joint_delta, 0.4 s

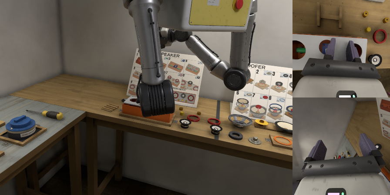R joints -8 11 -23 137 12 -47 -124, 410 -71 362, 83 52 -21, 12 -54 -83, 94. L joints -29 4 -30 113 11 -49 145, 226 -13 84, 39 -54 -74, -82 -58 0, 32. Torso joints 551. Base. Camera -627 608 519, 78 -51 -37, -52 -85 7

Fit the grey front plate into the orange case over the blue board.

L503501501482506517495492 B500500500
